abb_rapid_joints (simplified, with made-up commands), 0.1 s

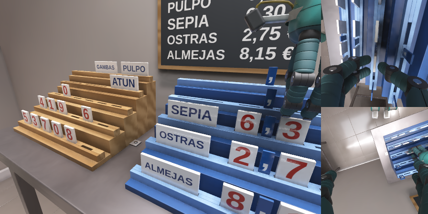R joints 123 53 -67 80 118 -115 -27, 422 -121 417, 0 0 -100, 0 100 0, 126, tips 0 -75 146, 12 74 147, -12 74 147. L joints 112 47 -96 91 -65 77 78, 463 77 153, -7 -3 -100, 95 29 -7, 11, tips 0 14 145, 12 -14 146, -12 -14 146. Torso joints 483. Base. Head 45 19. Camera 174 66 222, 67 67 -32, 71 -71 0
T_ROB_R: MoveAbsJ [122.6,53.0,-66.5,80.3,118.1,-114.6,-26.9], v10, fine, tool0;
T_ROB_R: g_MoveTo 126.1;
T_ROB_R: Set_thumb [0.0,-74.9,145.6];
T_ROB_R: Set_index [11.5,73.6,146.7];
T_ROB_R: Set_middle [-11.5,73.6,146.7];
T_ROB_L: MoveAbsJ [112.4,46.7,-95.8,90.9,-65.1,76.7,78.4], v10, fine, tool0;
T_ROB_L: g_MoveTo 10.7;
T_ROB_L: Set_thumb [0.0,14.1,144.7];
T_ROB_L: Set_index [11.5,-13.8,146.5];
T_ROB_L: Set_middle [-11.5,-13.8,146.3];
Set_torso [483.3];
Set_base [0.0,0.0,0.0];
Set_head [44.9,18.6];

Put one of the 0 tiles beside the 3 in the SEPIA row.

T_ROB_R: MoveAbsJ [122.6,53.0,-66.6,80.3,118.1,-114.6,-26.9], v10, fine, tool0;
T_ROB_L: MoveAbsJ [114.2,52.8,-95.2,95.5,-64.6,79.0,77.5], v300, fine, tool0;
T_ROB_L: g_MoveTo 11.8;
T_ROB_L: Set_thumb [0.0,14.9,145.0];
T_ROB_L: Set_index [11.5,-13.9,146.7];
T_ROB_L: Set_middle [-11.5,-13.7,146.1];
Set_base [-0.1,0.1,0.0];
